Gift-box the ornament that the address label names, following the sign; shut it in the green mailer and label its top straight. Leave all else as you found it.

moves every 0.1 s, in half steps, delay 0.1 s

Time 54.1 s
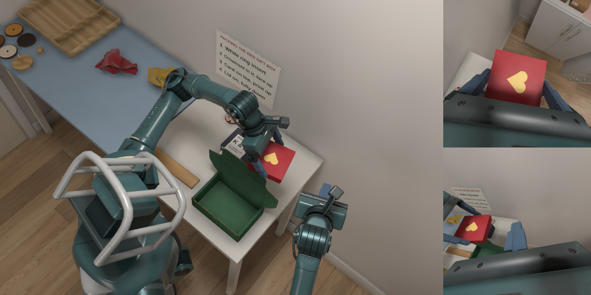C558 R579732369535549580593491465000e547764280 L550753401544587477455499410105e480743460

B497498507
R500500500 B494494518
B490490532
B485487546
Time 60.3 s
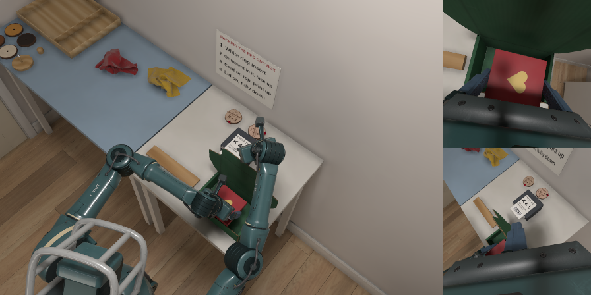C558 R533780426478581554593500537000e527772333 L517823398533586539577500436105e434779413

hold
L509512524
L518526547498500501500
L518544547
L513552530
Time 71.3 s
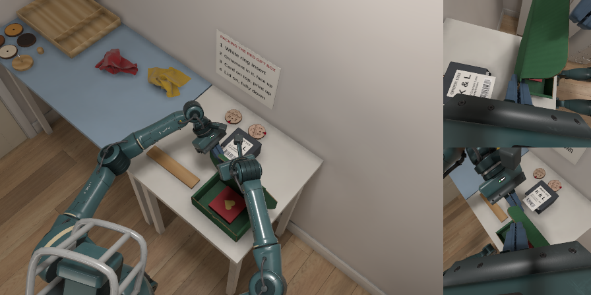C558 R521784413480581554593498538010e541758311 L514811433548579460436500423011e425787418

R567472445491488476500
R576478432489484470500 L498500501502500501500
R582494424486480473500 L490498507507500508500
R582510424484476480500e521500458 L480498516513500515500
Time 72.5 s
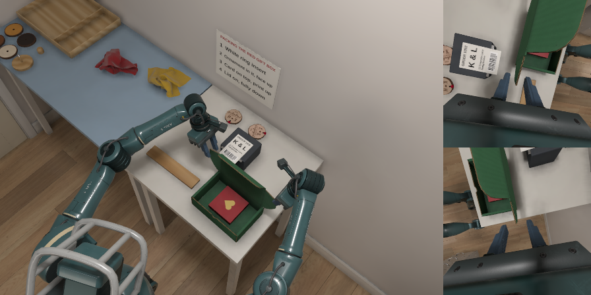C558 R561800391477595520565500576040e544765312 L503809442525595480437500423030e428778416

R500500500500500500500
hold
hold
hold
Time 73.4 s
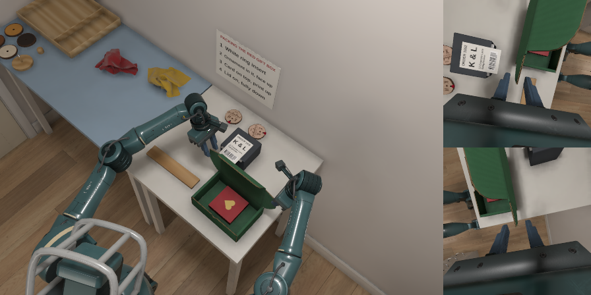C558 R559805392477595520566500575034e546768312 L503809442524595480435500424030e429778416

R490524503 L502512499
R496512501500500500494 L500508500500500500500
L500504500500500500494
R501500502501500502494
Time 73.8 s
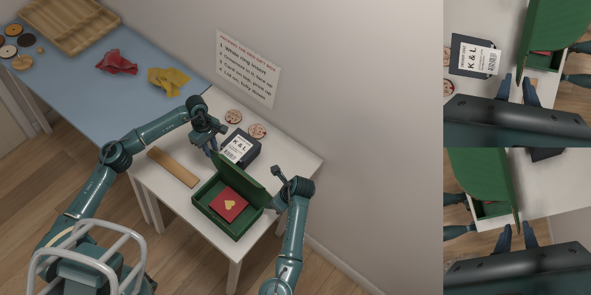C558 R557811392477595521567500574022e548770309 L504811442524595480434500425024e429779416

L500500500500500500494
R500500500500500500494
L502500499500500500497
R500500500500500500497
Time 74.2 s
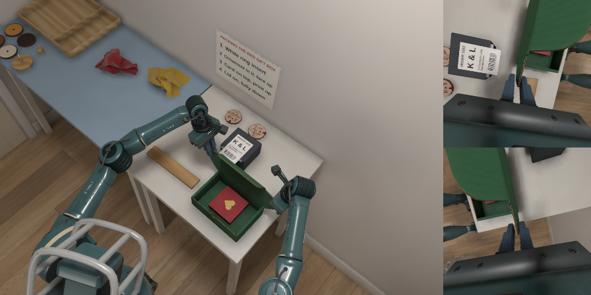C558 R557812392477595521567500574010e548771309 L504812442523595480434500425008e429779416

L500498500500500500497
R500500500500500500497
R499500498500502500500 L500500500500498500500
R497500497500512500500 L497500497500488500500
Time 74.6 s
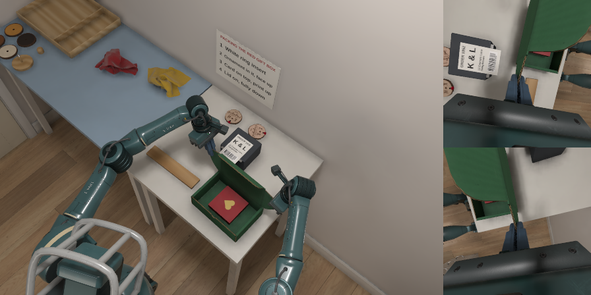C558 R557811392477595521567500574003e548771310 L504812442523595480434500425003e429779416

R494500495500522500500 L494500493498478501497
R492500494502532499500 L493498490498468501500
R490500493502538499504 L492498488500462500500
R487500491500540500500 L492498488500460500504
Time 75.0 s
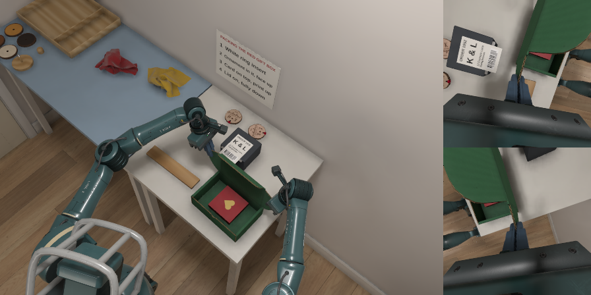C558 R556811391480595524577500564002e550770306 L503812441526595484445501416002e424780418

R488500493500540500500 L494500487498460501500
R488500493500540500500 L496500487498460501500
R486500494502540499500 L496498485500460500500
R486500494504540499500 L495500483502460499500
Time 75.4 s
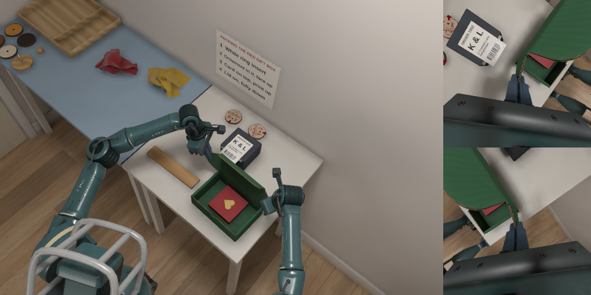C558 R553812389488595529592500540002e552768300 L502812438530595492471501404002e417780420

R484500494503540497500 L495500483501458498500
R484500496503540497500 L497502484499458498500e478488502
R485502498504540499500 L497500484499460498500e488486501
R485502498504540499500 L499500484501460498500
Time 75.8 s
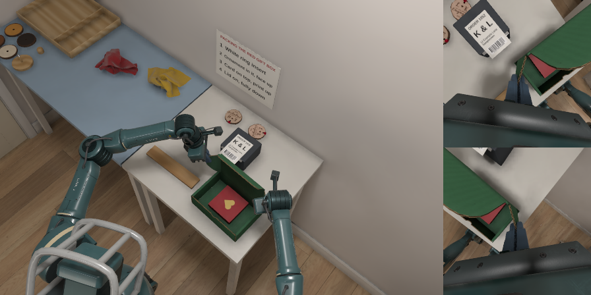C558 R550812388498595533599498512002e552764295 L501812435533594502499503400002e412779422

R482502497506540498500 L499502484501460498500
R480502497506540498500e490474495 L499504484503460495500
R481504499508540498500 L499504482502460493500
R483504499510538497500 L499504482502460493500
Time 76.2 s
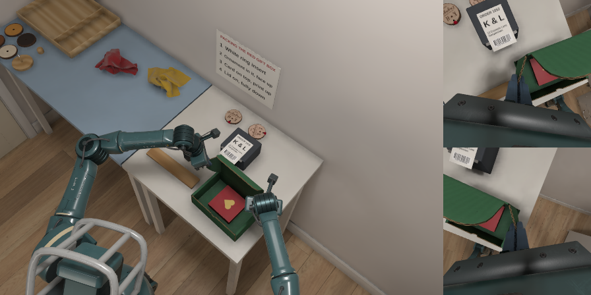C558 R546812388509593535599497484002e551760294 L501812432534593514528504404002e410778422

R483506499510540497500 L501504481504460493500
R483506499512538497500 L501506483504462491500
R481508499513538496500 L501506483505462488500
R481510499515538496500 L501508483504462486500
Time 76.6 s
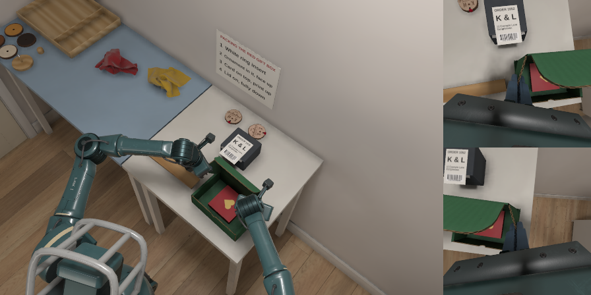C558 R543813387521590537590496457002e549756294 L501813428535590526553504415003e409777422

R481510499517536495500 L501508481506464484500
R482514497521532494500 L498512480507466481500
R482516495522530491500 L496514480510470478500
R481520493526526488500 L494518481514474475500
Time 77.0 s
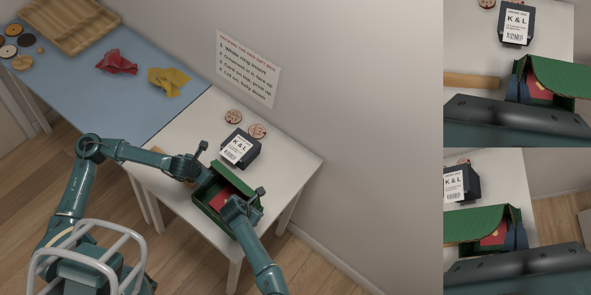C558 R539815387535584541577499436002e546753296 L501815424537584540573501431003e410777422

R483524490529522485500 L493522483517480474500
R484528488530516483500 L491524484521486473500
R485532486532510480500e494506523 L487528485525490472500
R489534484529504477500 L488530487525494472500
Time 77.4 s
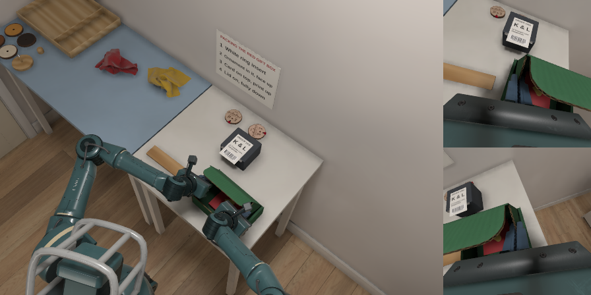C558 R535819385551569551567505426002e545752299 L500819420544570556581495442003e409780422

R492536486528502475500 L488532489528498473500
R494536487528500475500 L490532493530500475500e502532501
R495536489526498476500 L491532492529502477500e516488497
R497530490521500479500 L495526491522502481500e550420479
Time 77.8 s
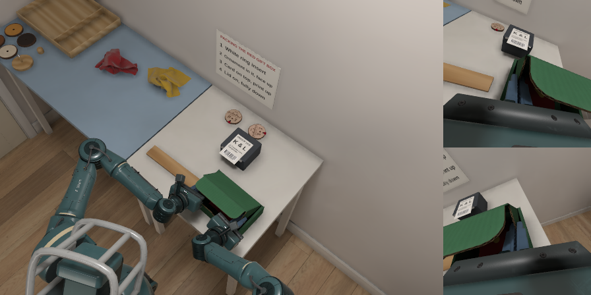C558 R532825383562547563568508427002e544756306 L497826417555547569580492441003e409787423

R498524492514500485500 L498520492517502487500e578370459
R499514496508500493500 L498512499510500493500e565396458
Le533448476
R500504500498500501500
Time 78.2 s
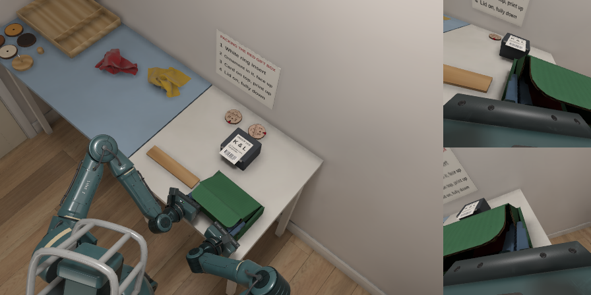C558 R532829381566530569570509429002e542763313 L497830416560531574579492439003e421769417

hold
R502504499500500500524 L499502502500500500500
hold
L500500500
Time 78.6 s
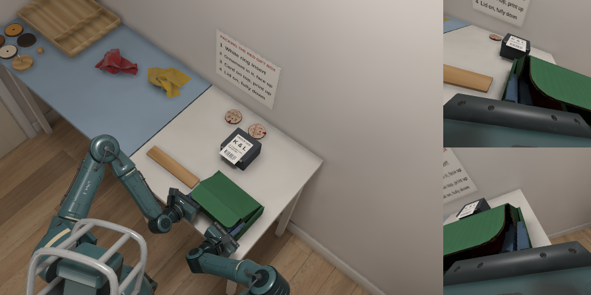C558 R532830381566530568570508429008e542763314 L496830416560530574579492439002e422767416

hold
R500498500
R496496493495496497500
R492494481491490490500
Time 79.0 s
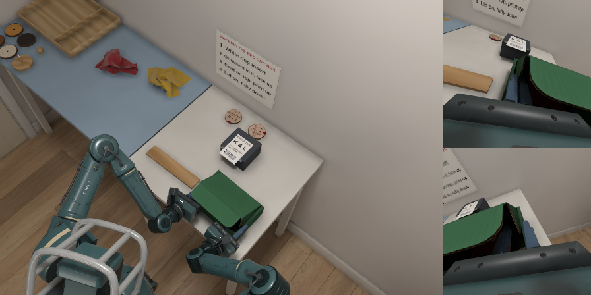C558 R532830381566530568570509429026e542763314 L496830416560531574579492439002e421767416

R480490468491490490500e494478493
R467482458e489480499
R474484455495496506500
R499488461491494513500
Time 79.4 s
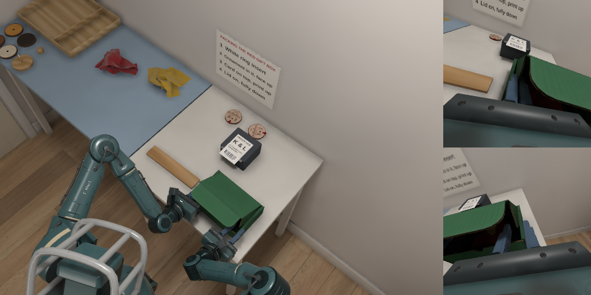C558 R527828375564531571574501433026e542759312 L496830416560531574579492439002e421767416

R520488461485492521500
R530482460479492527500e546478364
R536474465477492530500e547500347
R539468476477492530500e538518353
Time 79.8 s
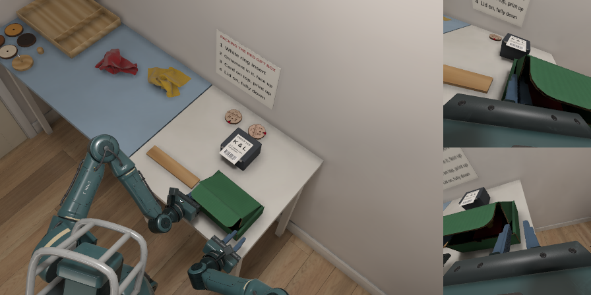C558 R531824366553549569577506436026e551754285 L496830416560531574579492439002e421767416

R538466495477490530500e523524385
R536466510479490529500e507510423
R536468529479488529500
R533470549481486528511
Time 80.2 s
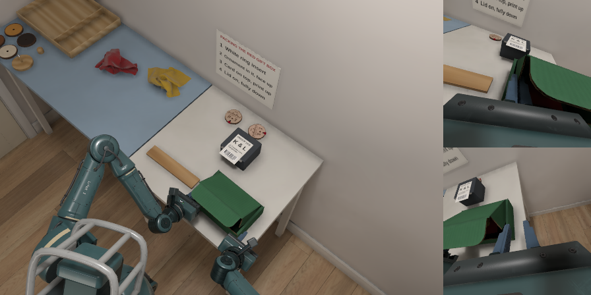C558 R538817366537569563579513440026e553756268 L496830416560531574579492439002e421767416

R528476567483482528500
R520482577483480528522
R513486588486478529500
R505490596489478528520
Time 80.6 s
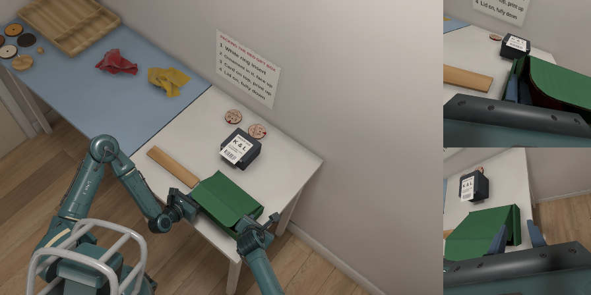C558 R544812380513581557582523448050e553757279 L496830416560531574579492439002e421767416

R498498599493476527500
R487506600493474527521
R479514594495474526500
R469518588497474526521
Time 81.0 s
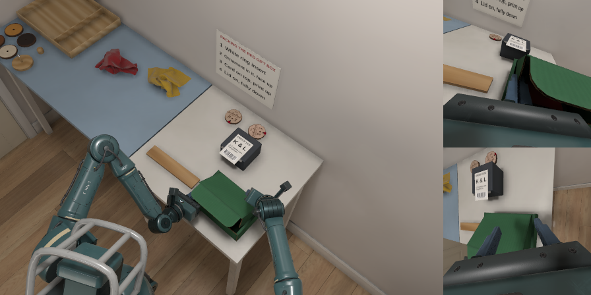C558 R543812400487585551584537461079e551765300 L496830416560531574579492439002e421767416

R458524577501472525500
R450530563503472524520
R452530543502478520500
R458526529502482514500
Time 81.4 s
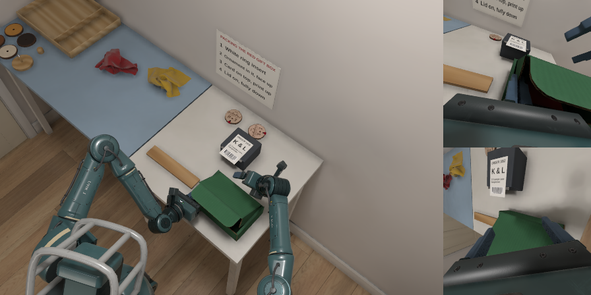C558 R534818415462580546582552477109e545777316 L496830416560531574579492439002e421767416

R473514514502490508500
R488506503501496504500
hold
hold
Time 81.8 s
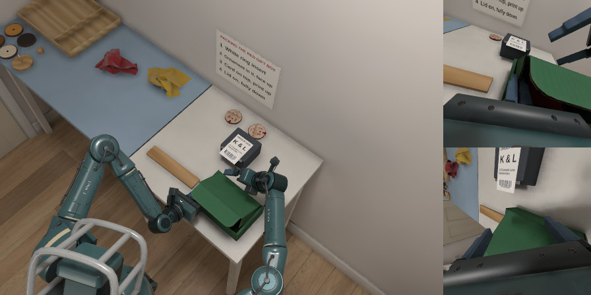C558 R529820418455578544581557483110e544780319 L496830416560531574579492439002e421767416

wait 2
R502522501
R502544501
R500554500
R495542497
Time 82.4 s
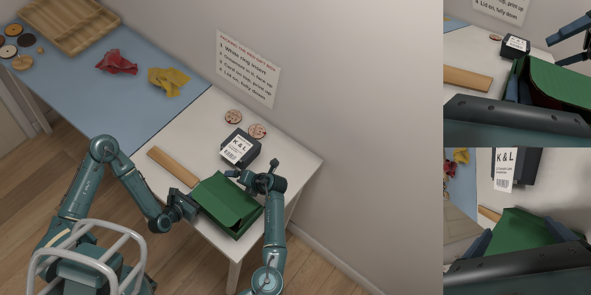C558 R529826418455578544581557483110e544783319 L496830416560531574579492439002e421767416

R491526492
R490514488 L500502500500500500524
R493506490
hold
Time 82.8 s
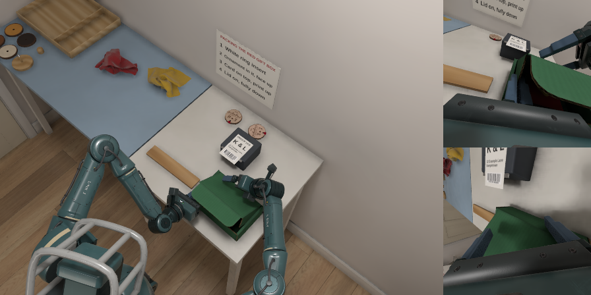C558 R527831416455578544581557483110e546785317 L496830416560531574579492439008e421767416

hold
L498498501
L490496495504506505500e498478492
L480492487509510510500e500462485
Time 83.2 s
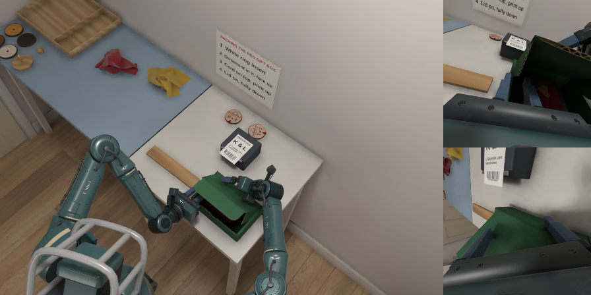C558 R527831416455578544581557483110e546784317 L496830416560531574579492439026e421767416

L468486470509508508500e500464487
L460482457502504506500e499476490
L465486452495502512500e495476491
L475488451489502520494e496472487
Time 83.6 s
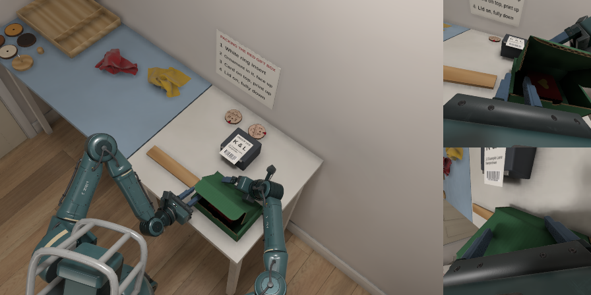C558 R527831416455578544581557483110e546784317 L490828410562531572576499435026e421760414

L489486434485500527500e512462476
L499476417482498532500e527454463
L508466412483500534494e528452459
L516456420481502535500e514454463
